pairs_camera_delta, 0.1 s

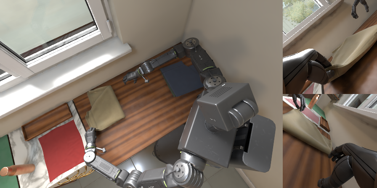R -84 -84 1098, -19 40 90, -97 6 -24, 57, tips 12 5 104, 18 74 105, 3 74 105, -10 74 102, -24 75 92. L -319 256 1023, -8 -15 99, 22 96 16, 0, tips 13 -40 101, 16 -52 106, 3 -49 105, -11 -44 103, -23 -45 92. Base. Camera 1068, -5 -37 -93

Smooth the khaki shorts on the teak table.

R: position x=+0 y=+0 z=+0 grip=+1 thumb thumb_x=+0 thumb_y=+0 thumb_z=+0 index index_x=+0 index_y=+0 index_z=+0 middle middle_x=+0 middle_y=-1 middle_z=+0 ring ring_x=+0 ring_y=+0 ring_z=+0 little little_x=+0 little_y=+1 little_z=+0 | L: position x=-3 y=-7 z=-18 rotation rx=+0.1 ry=+0.0 rz=+0.0 thumb thumb_x=+4 thumb_y=-24 thumb_z=-16 index index_x=+1 index_y=+22 index_z=-10 middle middle_x=+1 middle_y=+9 middle_z=-5 ring ring_x=+0 ring_y=+0 ring_z=+0 little little_x=+0 little_y=+0 little_z=+0 | base forward=+0 left=+0 turn_left=+0.0
